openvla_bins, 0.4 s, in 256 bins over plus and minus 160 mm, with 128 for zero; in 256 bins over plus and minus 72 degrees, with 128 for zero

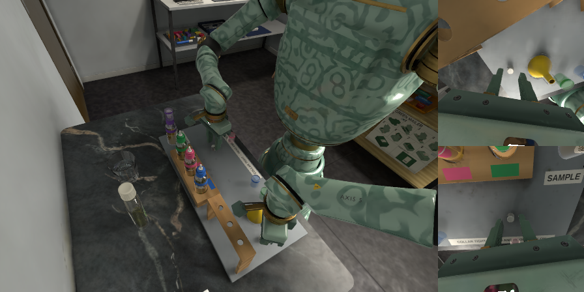R -19 -11 771, -5 67 74, -63 -60 50, 34. L 118 221 556, -6 67 74, 19 -72 67, 34. Base. Camera 607, 6 -67 -74

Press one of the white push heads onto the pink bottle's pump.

128 137 137 128 128 128 80 128 128 128 128 128 128 79 128 128 128
